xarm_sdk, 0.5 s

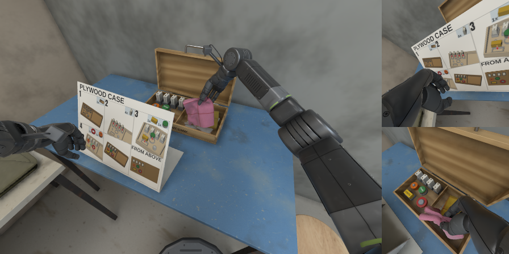R 643 -38 166, -37 53 -76, 89 -3 -45, 0, tips 13 38 125, 16 54 126, 4 52 125, -13 48 122, -27 49 109. L 377 343 178, 0 0 -100, -100 -8 0, 16, tips 15 -31 124, 21 -62 125, 4 -63 125, -13 -63 121, -28 -65 109. Base. Head 0 42. Camera 114 2 561, 69 0 -72, 0 -100 0
right.set_servo_cartesian([642.6, -37.9, 165.5, -149.3, -27.7, 72.5])
right.set_gripper_position(2)
right.move_thumb(13.3, 37.5, 125.3)
right.move_index(16.4, 53.8, 126.2)
right.move_middle(4.0, 51.6, 125.4)
right.move_ring(-12.9, 48.1, 122.1)
right.move_little(-27.2, 48.6, 109.4)
left.set_servo_cartesian([377.3, 343.5, 177.8, 179.9, -0.1, -85.4])
left.set_gripper_position(145)
left.move_thumb(15.0, -31.1, 124.0)
left.move_index(20.9, -62.2, 125.3)
left.move_middle(4.3, -62.7, 125.4)
left.move_ring(-12.6, -62.7, 121.5)
left.move_little(-27.6, -64.7, 109.0)
base.move(0.0, 0.0, 0.0)
head.move(0.0, 42.0)

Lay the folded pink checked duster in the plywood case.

right.set_servo_cartesian([660.0, -45.6, 135.3, -154.5, -27.2, 74.5])
right.set_gripper_position(0)
right.move_thumb(17.3, 65.3, 114.2)
right.move_index(19.1, 36.0, 119.2)
right.move_middle(4.7, 45.1, 122.0)
right.move_ring(-12.8, 47.4, 121.8)
right.move_little(-28.0, 49.5, 109.4)
left.set_servo_cartesian([377.0, 343.3, 178.0, 180.0, -0.1, -85.4])
left.move_thumb(15.5, -30.4, 124.5)
left.move_index(20.9, -61.9, 125.7)
left.move_middle(4.3, -62.8, 125.4)
left.move_ring(-12.9, -63.0, 121.6)
left.move_little(-27.5, -64.8, 108.9)
